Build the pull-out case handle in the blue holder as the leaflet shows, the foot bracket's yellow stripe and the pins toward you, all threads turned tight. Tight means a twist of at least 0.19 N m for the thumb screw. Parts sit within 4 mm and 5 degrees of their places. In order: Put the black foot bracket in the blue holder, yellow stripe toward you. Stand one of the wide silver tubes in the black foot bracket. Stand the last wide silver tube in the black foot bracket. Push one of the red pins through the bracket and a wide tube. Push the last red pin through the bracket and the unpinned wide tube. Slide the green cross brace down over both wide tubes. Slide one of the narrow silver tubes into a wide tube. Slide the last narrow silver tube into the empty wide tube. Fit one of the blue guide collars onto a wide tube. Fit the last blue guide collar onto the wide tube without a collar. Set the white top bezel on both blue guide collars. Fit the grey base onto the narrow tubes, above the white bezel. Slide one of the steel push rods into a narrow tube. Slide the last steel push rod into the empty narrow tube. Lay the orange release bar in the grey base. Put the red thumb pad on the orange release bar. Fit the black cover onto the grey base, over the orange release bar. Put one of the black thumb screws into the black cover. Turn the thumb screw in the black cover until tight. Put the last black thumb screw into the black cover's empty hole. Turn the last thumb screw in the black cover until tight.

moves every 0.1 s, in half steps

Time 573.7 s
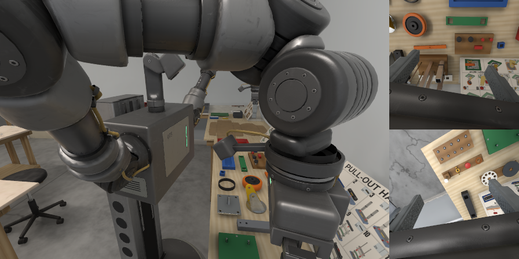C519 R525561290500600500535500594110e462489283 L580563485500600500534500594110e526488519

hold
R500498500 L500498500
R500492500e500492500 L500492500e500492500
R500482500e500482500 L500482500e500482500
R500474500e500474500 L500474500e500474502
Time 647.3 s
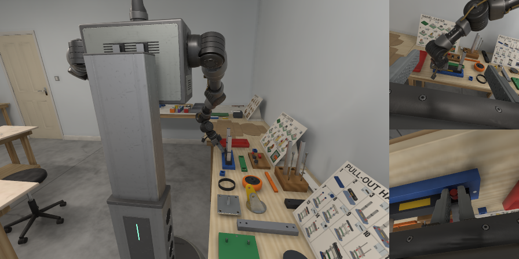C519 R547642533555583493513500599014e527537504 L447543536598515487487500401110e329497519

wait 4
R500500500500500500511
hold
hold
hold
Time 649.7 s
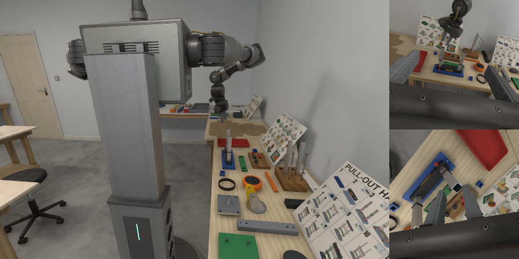C519 R548584531522595522561469573028e580485494 L447543536598515487487500401110e329497519

R602492463532528524500
R600498463532528524500
R598498465532528524500
R598498467530528524500
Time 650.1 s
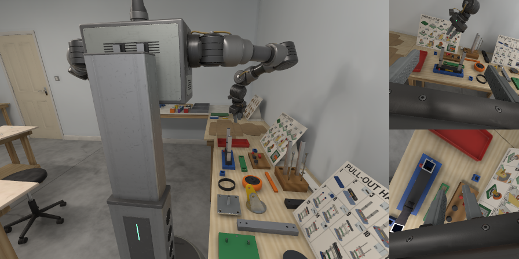C519 R570583524512591539580468551028e602489460 L447543536598516487487500401110e329497519

R598500467532528524500
R596514468532528524500
R590534470532528524500
R567562480534528524500
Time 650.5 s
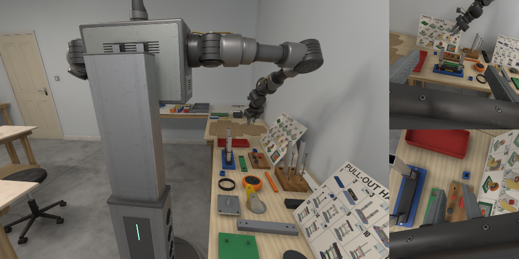C519 R589586517507582556593474527028e608491432 L447542535598516487487500401110e329497519

R544588491534528524500
R518600501532526522500
R506606504532526522500
R498606506532526524500
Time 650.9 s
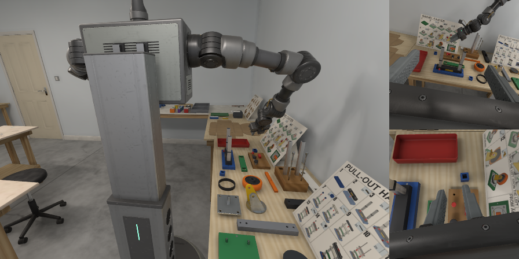C519 R596605517507569572599487502028e606503437 L447543536598516487487500401110e329497519

R496604504532526524500
R494590500523518515500
R492576497513510507500
R494554500
